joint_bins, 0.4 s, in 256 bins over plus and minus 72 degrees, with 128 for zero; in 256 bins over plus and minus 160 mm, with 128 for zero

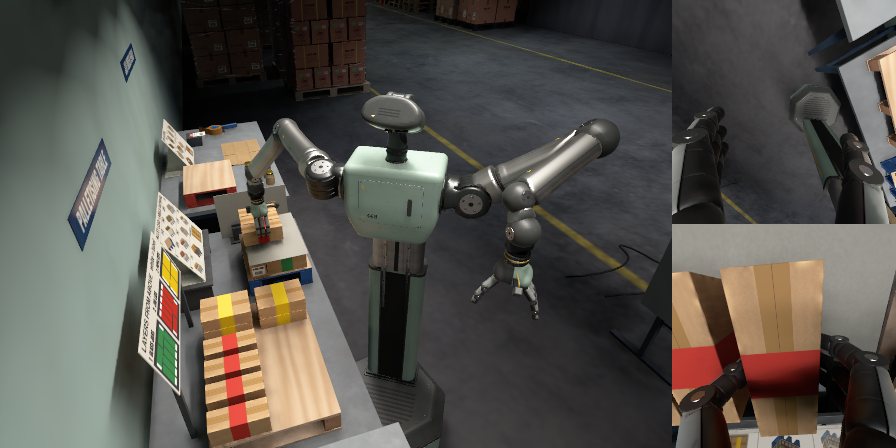R joints 73 141 -142 79 -29 23 0, -233 -670 250, 0 0 -100, 82 57 0, 66, tips 0 -44 145, 23 40 146, 0 40 146, -23 40 146. L joints 3 127 9 140 -66 31 -121, 330 353 552, 0 0 -100, 0 -100 0, 126, tips 0 76 145, 23 -74 147, 0 -74 147, -23 -74 147. Torso joints 863. Base. Camera 1247 195 1364, -79 -26 -55, -30 95 -3

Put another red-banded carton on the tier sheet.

134 127 123 124 129 127 127 103 128 128 128 128 128 128 128 128 128 128 128 128 128 128 128 128 128 128 128 255 128 128 128 128 128 128 128 128 128 128 128 128 128 128 128 128
